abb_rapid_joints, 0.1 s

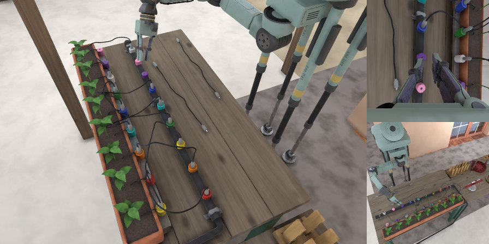R joints 83 97 -78 94 -63 75 -83, 742 -207 126, 35 41 -84, 92 0 39, 20. Torso joints 611. Base. Camera 974 733 841, -26 -57 -78, -91 41 0
MoveAbsJ [82.9,96.8,-78.3,93.9,-62.7,75.0,-83.4], vmax, fine, tool0;
g_MoveTo 20.4;
Set_torso [611.2];
Set_base [0.0,0.0,0.0];

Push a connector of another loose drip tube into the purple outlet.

MoveAbsJ [81.2,97.9,-81.2,95.4,-75.3,88.0,-80.4], vmax, fine, tool0;
Set_base [0.0,0.2,0.0];
